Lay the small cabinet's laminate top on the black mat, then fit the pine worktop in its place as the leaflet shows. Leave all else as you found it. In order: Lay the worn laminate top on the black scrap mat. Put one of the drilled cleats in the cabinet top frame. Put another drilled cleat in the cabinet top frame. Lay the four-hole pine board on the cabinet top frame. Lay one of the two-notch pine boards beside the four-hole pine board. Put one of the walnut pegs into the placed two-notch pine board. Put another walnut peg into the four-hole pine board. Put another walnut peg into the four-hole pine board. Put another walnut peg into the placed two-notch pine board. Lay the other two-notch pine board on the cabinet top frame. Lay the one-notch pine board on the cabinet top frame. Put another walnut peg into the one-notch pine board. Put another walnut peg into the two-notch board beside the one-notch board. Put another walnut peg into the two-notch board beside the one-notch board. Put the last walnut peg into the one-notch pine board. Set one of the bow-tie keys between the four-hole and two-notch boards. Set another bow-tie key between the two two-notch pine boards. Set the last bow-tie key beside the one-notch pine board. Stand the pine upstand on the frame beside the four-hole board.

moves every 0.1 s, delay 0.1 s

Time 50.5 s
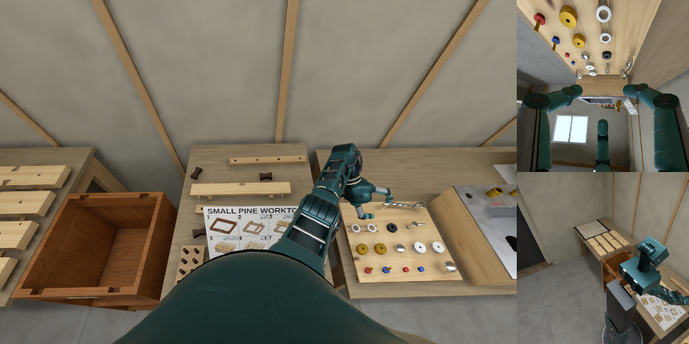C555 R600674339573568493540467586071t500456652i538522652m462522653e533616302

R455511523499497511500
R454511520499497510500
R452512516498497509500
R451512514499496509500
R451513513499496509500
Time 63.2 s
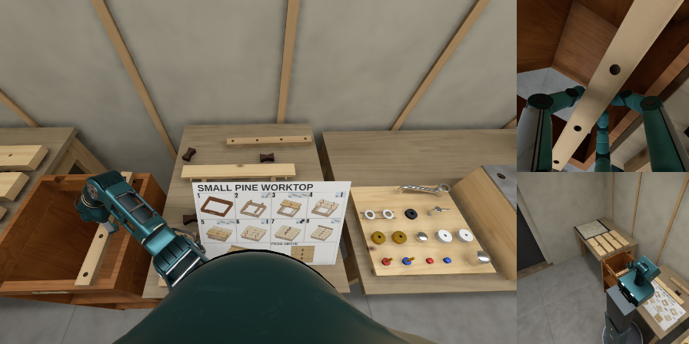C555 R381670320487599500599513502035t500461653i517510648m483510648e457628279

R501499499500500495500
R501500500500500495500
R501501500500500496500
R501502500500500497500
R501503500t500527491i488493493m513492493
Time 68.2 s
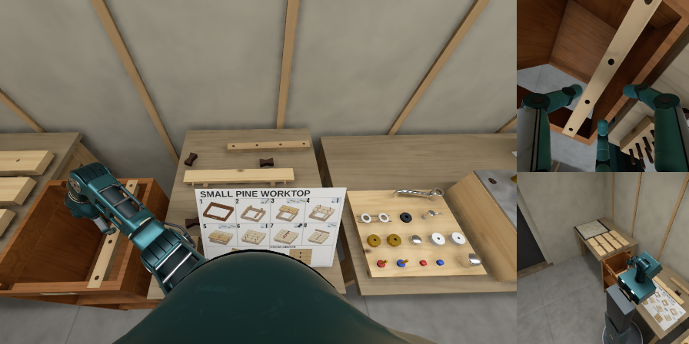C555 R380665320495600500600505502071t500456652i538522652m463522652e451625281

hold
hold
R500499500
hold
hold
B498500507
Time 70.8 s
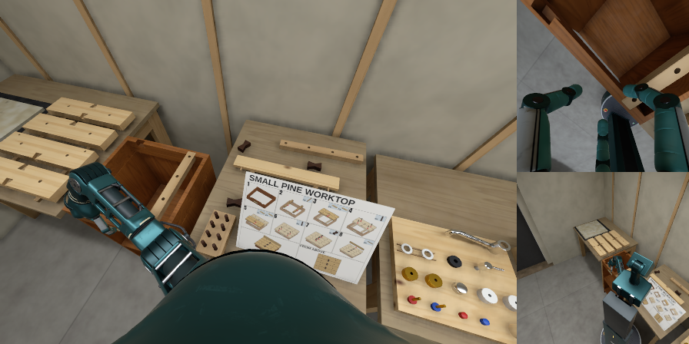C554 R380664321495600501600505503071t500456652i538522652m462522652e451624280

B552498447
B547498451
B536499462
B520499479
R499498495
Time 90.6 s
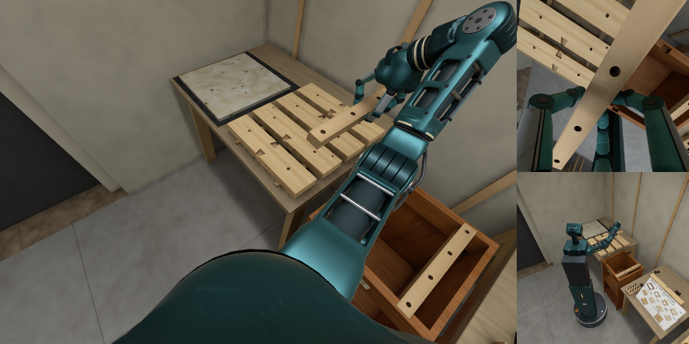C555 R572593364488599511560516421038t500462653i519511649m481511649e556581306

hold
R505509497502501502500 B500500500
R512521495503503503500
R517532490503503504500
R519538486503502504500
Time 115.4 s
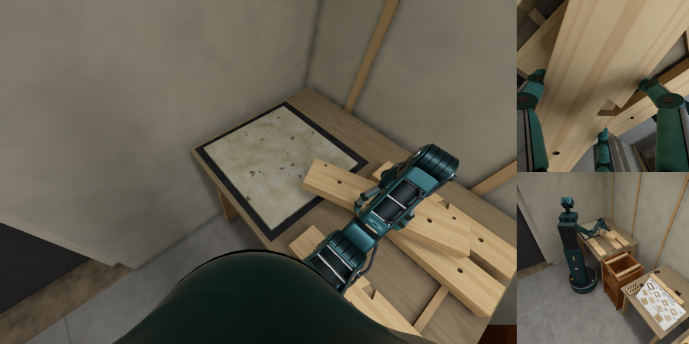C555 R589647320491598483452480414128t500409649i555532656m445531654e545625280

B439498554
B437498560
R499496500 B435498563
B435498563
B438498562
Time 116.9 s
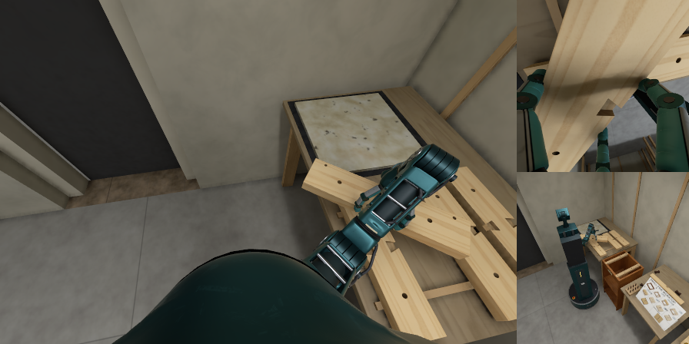C555 R589647319491598483452480414128t500409649i555532656m445531654e545625279

B457502463
R501494493 B449503455
B442503450
B438503447
B435504444
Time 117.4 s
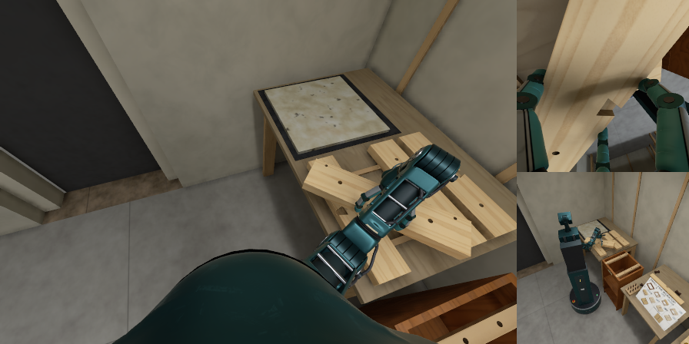C555 R589647320491598483452480414128t500409649i555532656m446531654e545625280

B434504442
B435504445
B438503447
B442503451
B449503456
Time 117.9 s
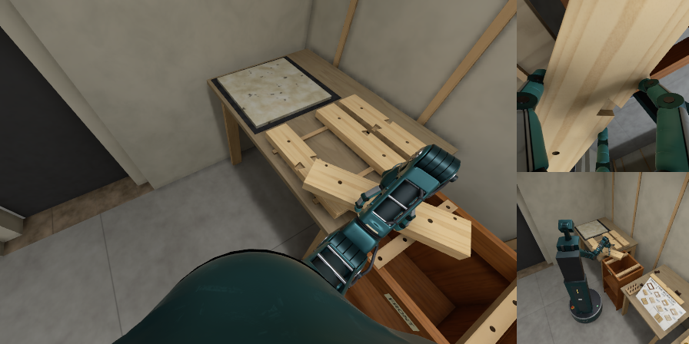C555 R589647320490598483452481414128t500409649i555532656m446531654e544625281

B457502463
B467501473
R498497503 B478501482
B489501491
R498498504 B500501493
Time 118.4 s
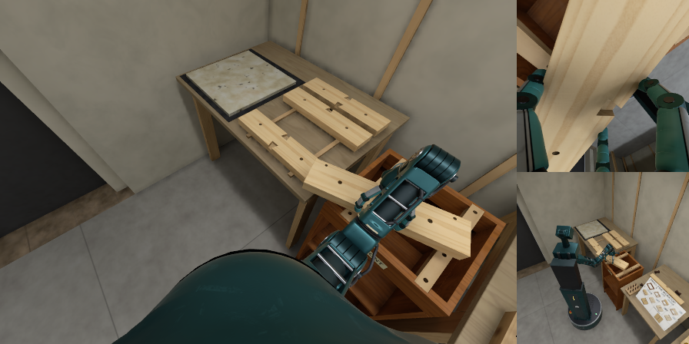C555 R589646320490598483452481414128t500409649i555532656m446531654e544626282

B509501485
R499498502 B518500469
R501497500 B526499453
B533499441
B538498433
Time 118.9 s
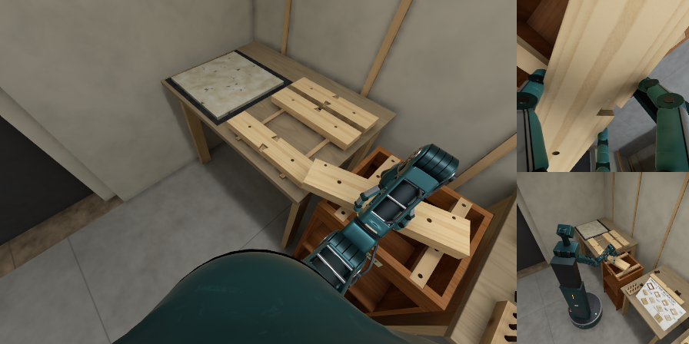C555 R589646320491598483452481414128t500409649i555532656m446531654e545626281

R500498501 B543497426
B545497423
B545497423
R500497499 B543497425
B541497430
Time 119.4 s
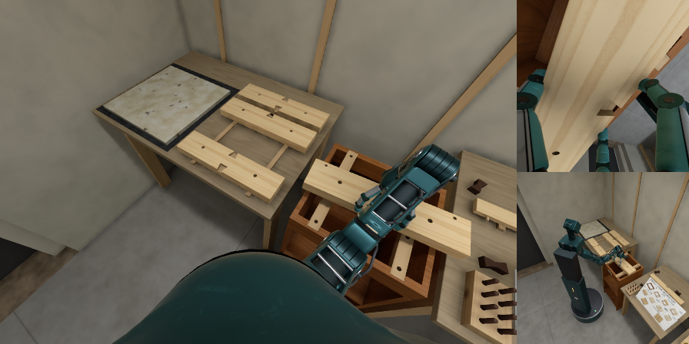C555 R589647320491598483452480414128t500409649i555532656m446531654e545625280

B536497439
B530498450
R499496499 B522498464
B514499478
B505499492
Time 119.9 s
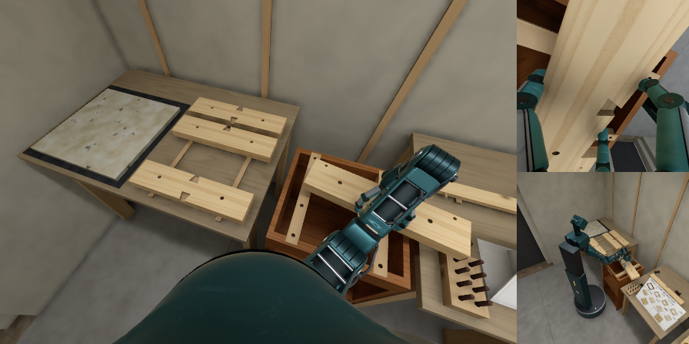C555 R589647319490598483452480414128t500409649i555532656m446531655e545625280

R498496499
hold
R499496499
hold
hold
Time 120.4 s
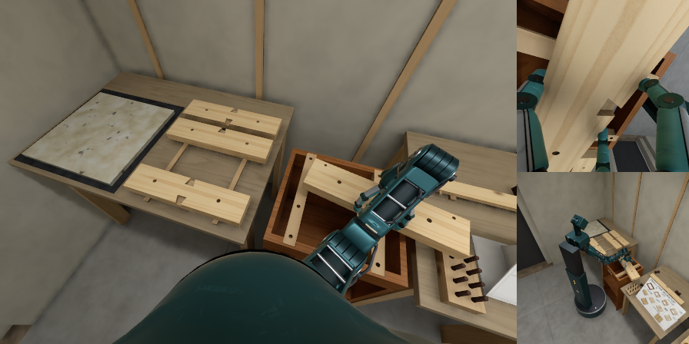C555 R589646320491598483452481414128t500409649i555532656m446531654e545626281

hold
hold
R499497499 B500500500
R499503500e501505501
R499510500e501512501
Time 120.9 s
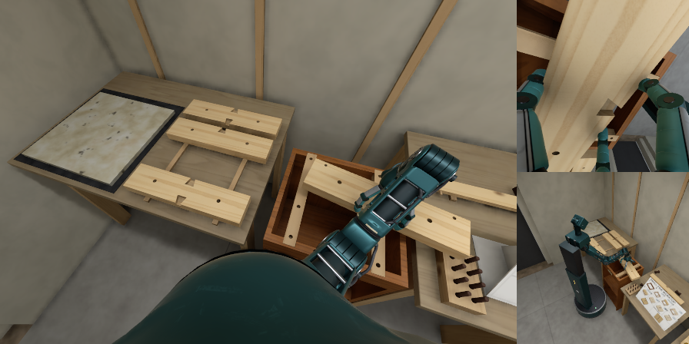C555 R589647320491598483452481414128t500409649i555532656m446531654e545626281

R499515500e501517501
R500513500e502516501
R500506499e501510500
hold
hold
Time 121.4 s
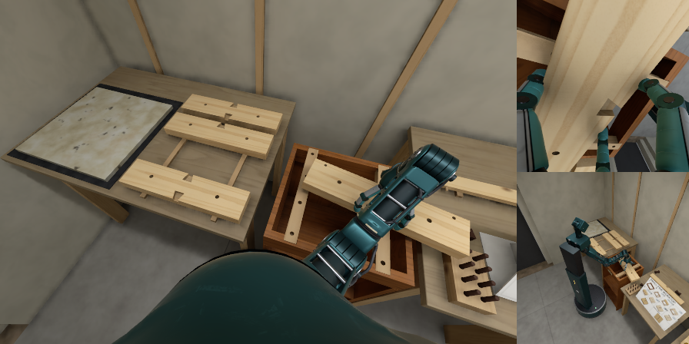C555 R589647320490598483452480414128t500409649i555532656m446531654e545625281

hold
hold
R499497502
R497494511501499500500
R496490523501497500500
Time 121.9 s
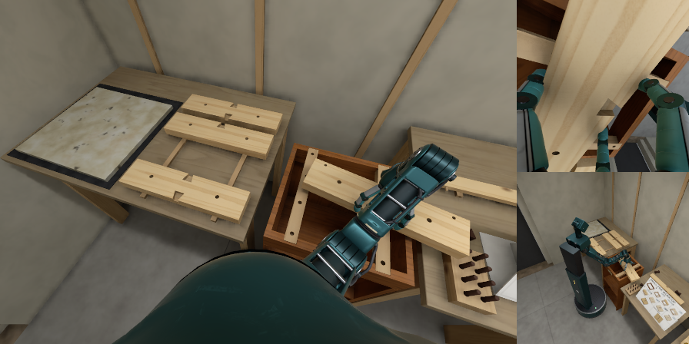C555 R589647321490598483452480414128t500409649i555532656m446531655e545625281

R494487536500496499500
R492485546500496499500
R491484550501495500500
R490484549501495500500
R490484548501495499500
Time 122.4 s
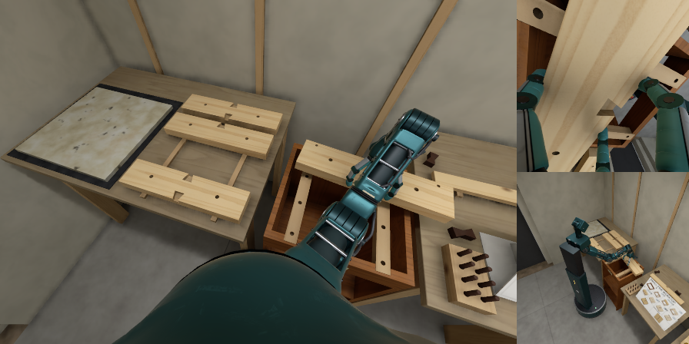C555 R585641343491598481460479411128t500409649i555532656m446531655e545615293

R490486548501495499500
R490493547502494499500
R492502541502494499500
R495513524
R499521508501499499500
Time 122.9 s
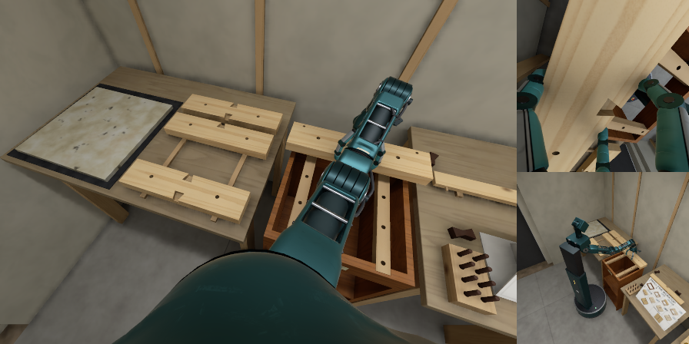C555 R580640367493598479469478408128t500409649i555532656m446531655e543597308

R501521499
R501514499
R500507500
R500502500
hold
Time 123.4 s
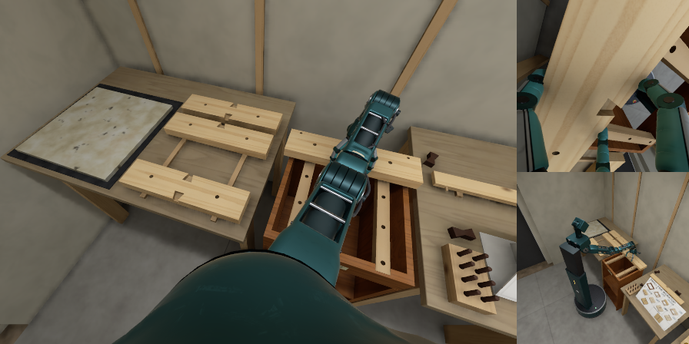C555 R580650368494598479469478408128t500409649i555532656m446531655e542598308

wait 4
R500496499
hold
hold
hold
R500501499
R501505499
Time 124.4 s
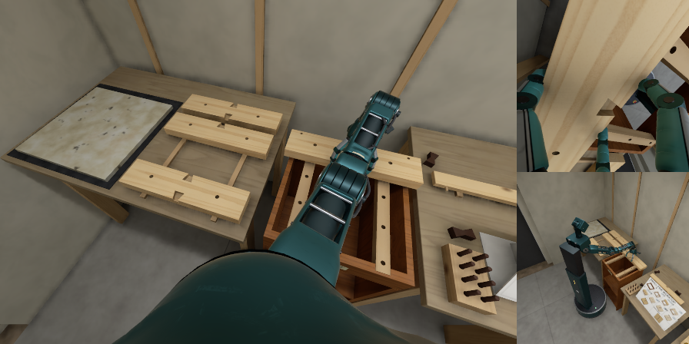C555 R580650368494598479469479407128t500409649i555532656m446531655e542599308

R501505498501499500500
R500501499
R500498500
hold
hold
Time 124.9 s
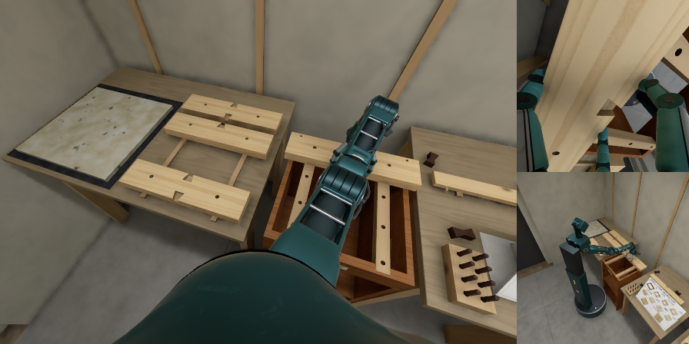C555 R581653367494598480470479407128t500409649i555532656m446531655e542600308

R499496501501501500500
hold
hold
R500497500
hold
hold
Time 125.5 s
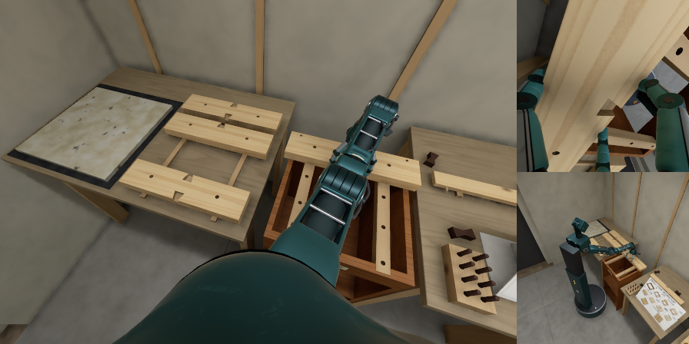C555 R581653367493598480469479407128t500409649i555532656m446531655e542599308

R499500499500500500500t500534509i471484498
Rt500527507i485491500m516491500
Rt500508503i511506497m489506498
Rt500497497i528516489m471517490
Rt500496497i531518487m468518488
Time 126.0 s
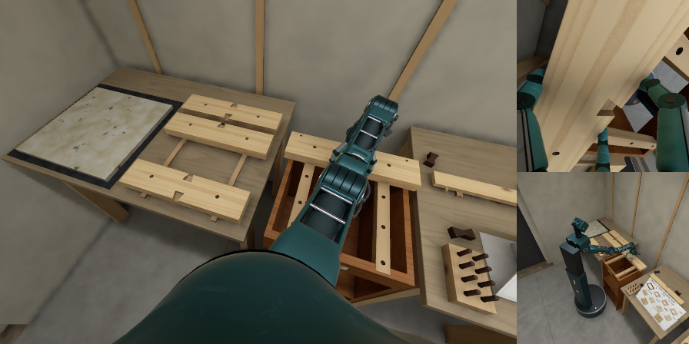C555 R581653368493598479469478407136t500409648i560534655m441534654e542599308

Rt500491494i524514488m475514488
Rt500494497i509505495m492505495
R500501500i501500499m500500499
Rt500501500i498499501m502499501
hold
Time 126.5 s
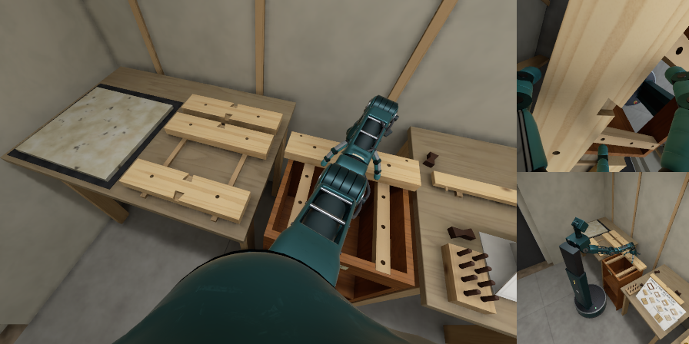C555 R581653368493598480469479407148t500401643i586550643m414550643e542599308

hold
hold
hold
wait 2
R500501500
hold
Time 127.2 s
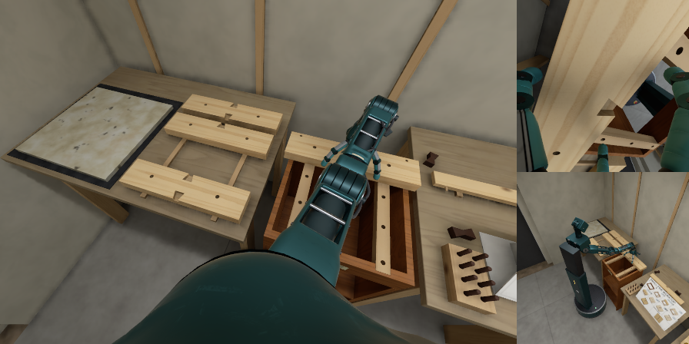C555 R581653368493598480469479407148t500402643i585549643m414549643e542599308

hold
hold
R500487501
R500474501
R500467500
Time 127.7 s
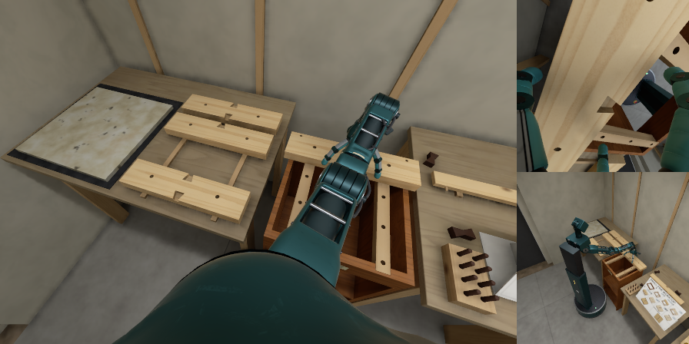C555 R581649368494598480469479407148t500402643i585549643m414549643e543599308

R499468500499498499500
R497474503497490494500
R494482506495482490500t500501501i497498502m503498502
R488485511494475486500t500506505i492496506m508496506
R483486516493471484500t500510507i490494508m510494508
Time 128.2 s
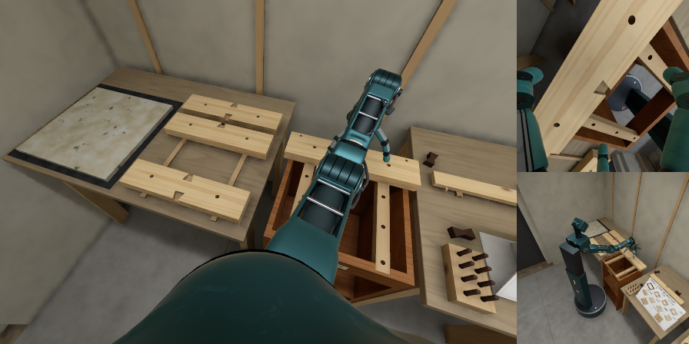C555 R579636370508597476484477404148t500403644i584548644m416549644e541595312

R478489519492470483500t500510507i490494507m510494507
R476490521492470482500t500509504i489494504m511494504
R474493523493470482500t500508502i489493502m512493502
R472495524493470483500t500507501i490494501m509495501
R470496525493470483500t500505500i496498500
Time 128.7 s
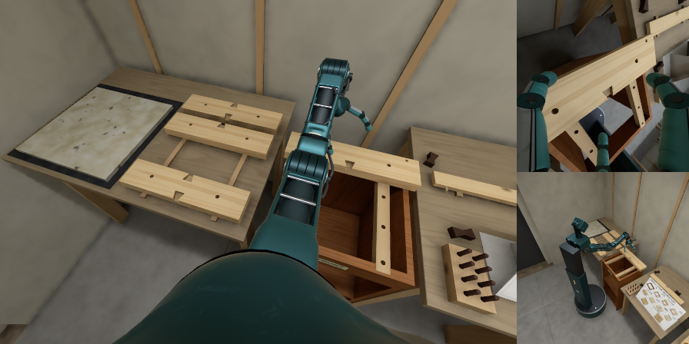C555 R568630381552583481529462412140t500418652i567539653m433538653e525598318

R469497525493470482500t500505500i497498500m504498500
R468499524493470482500t500508500i497498500
R468499523493470483500t500505502i491495502m508495502
R468500522493470483500t500499500i499500500m501500500
R467502520492470483500t500501500i501500500
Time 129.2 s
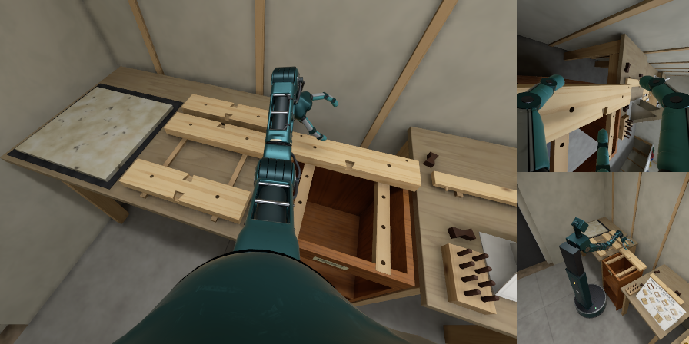C555 R552628395580559510554437444123t500427653i559534654m441534654e509604318

R466503517492470483500t500511501i488493501m513493501
R467504513491470482500t500502499i501501499m499501499
R467505510490470482500t500506500i494497500m506497500
R467505507490471483500t500496499i507504499m493504499
R468504504490471483500i505503499m495503499
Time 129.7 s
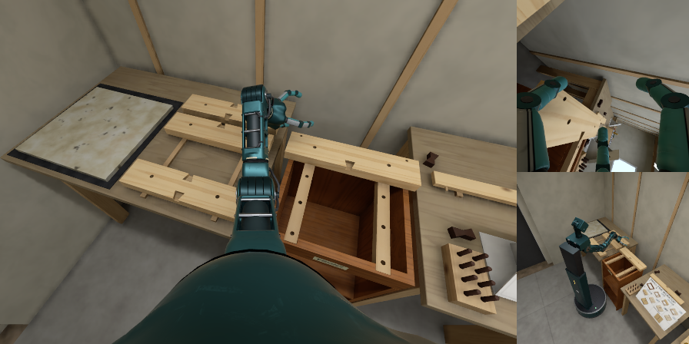C555 R533629404579537549549413488113t500433653i555532654m445532653e499614312

R468504502489471482500
R468505499489471482500
R467505496489472482500
R467504493488472482500
R467504491488472482500
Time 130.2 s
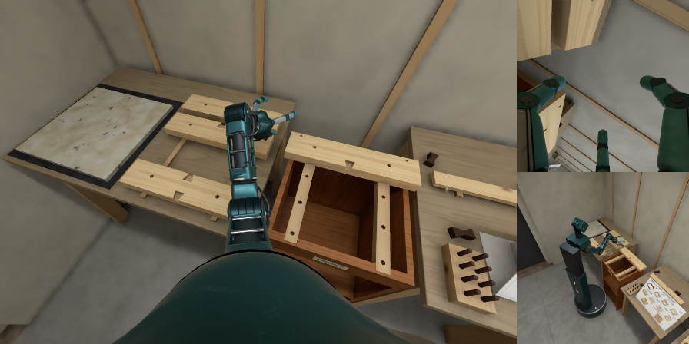C555 R514631404554528580513404525124t500429653i561535653m439535653e493624304

R466505489489472481500
R466506487489472481500
R465506485488472481500
R465506483488472481500
R465506481489472481500
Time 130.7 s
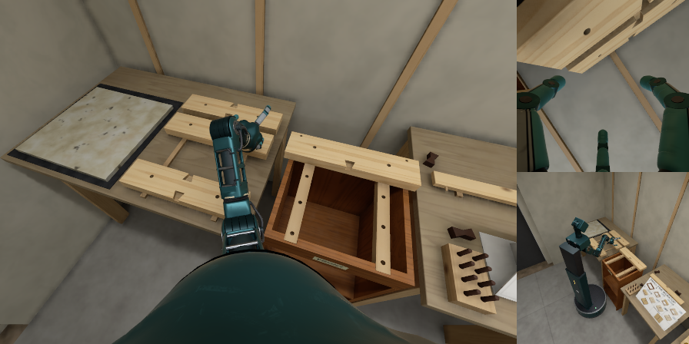C555 R494634397517535592462416539124t500429653i561535653m439535653e490631295

R465506479489472481500
R465506478489472481500
R465506476489472481500
R465506475490472480500
R465506474490472480500
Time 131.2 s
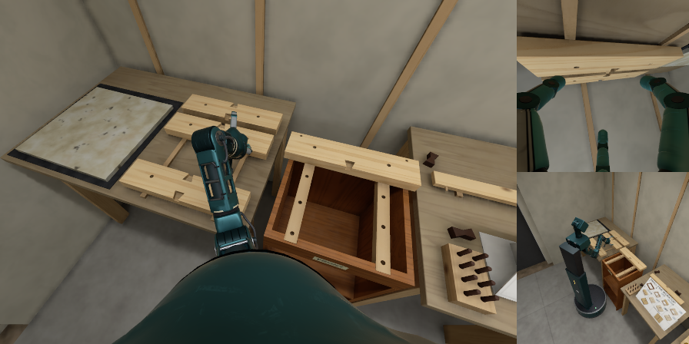C555 R475638385486553584419445521124t500429653i561535653m439535653e486635289

R466506472490472480500
R466505471490472480500
R467505470490472480500
R467505470490472480500
R468506469490472480500
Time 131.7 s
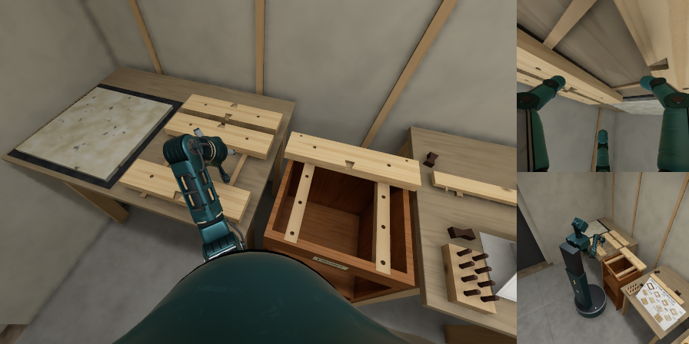C555 R456642368472575559404481479124t500429653i561535653m439535653e479636284

R469506469491472480500
R470507469491472480500
R472508470491472480500
R475510472491472480500
R477511474492473480500
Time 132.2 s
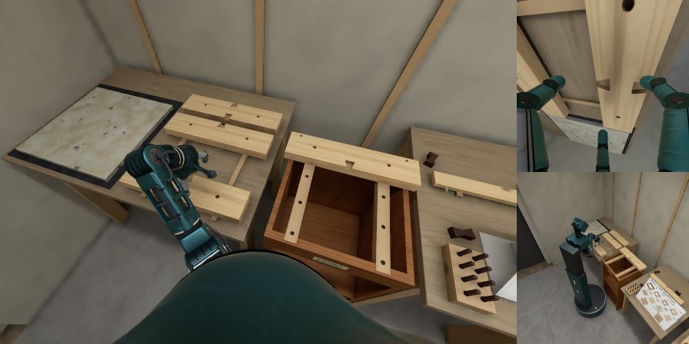C555 R440646351481593531426507433124t500429653i561535653m439535653e471635281

R481513479493474480500
R486514485493476482500
R491512491495483487500
R495508495497489492500
R499505498498493495500
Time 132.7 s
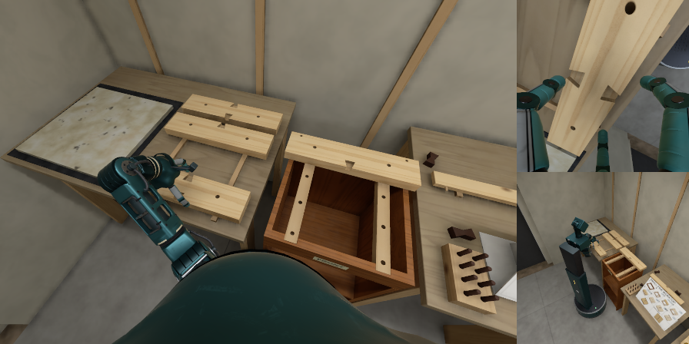C555 R432653341503599516463516408124t500429653i561535653m439535653e465634277

R500503499
R500501499500499500500
hold
R500500500500500500500
hold
R500502501
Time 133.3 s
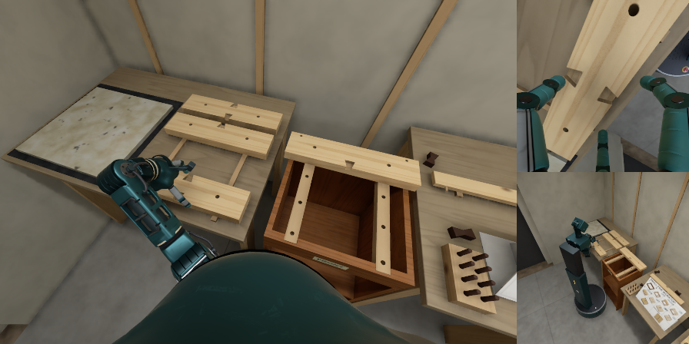C555 R432654341505599515468516406124t500429653i561535653m439535653e465634277

R500509500
R501517500
R501520499500499500500
R500519500
R500515500
